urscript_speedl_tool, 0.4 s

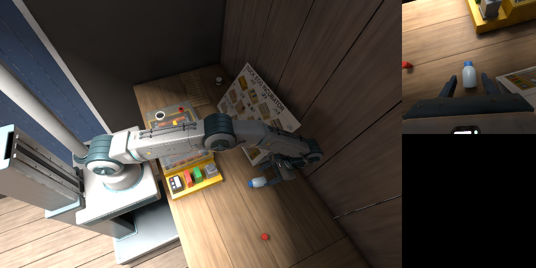R 274 800 311, -50 86 -10, -20 0 98, 58. Base. Camera 881, 0 83 55, 100 0 0

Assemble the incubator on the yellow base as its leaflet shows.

speedl(in_tool([-0.009, -0.001, 0.013, 0.00, 0.00, -0.02]), a=5)
rq_move(121)
set_base([0.000, 0.000, 0.000])
